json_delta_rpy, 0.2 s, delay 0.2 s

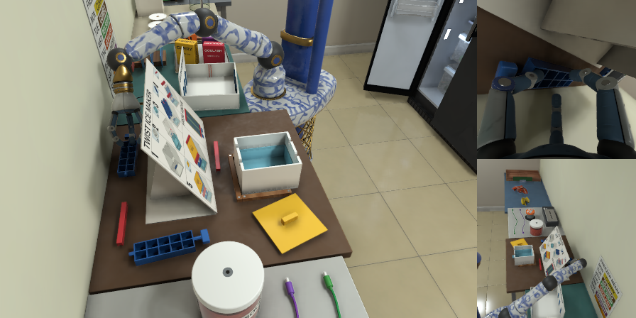R 741 -45 51, 40 48 -78, 46 63 63, 48, tips 0 -32 146, 28 16 146, -28 16 147. Base. Camera 1135 742 731, -55 -47 -69, -65 76 -1

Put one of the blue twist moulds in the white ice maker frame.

{"arm": {"position": {"x": -17.5, "y": -16.0, "z": -1.5}, "rotation": {"roll": -1.8, "pitch": 2.1, "yaw": 0.4}}}
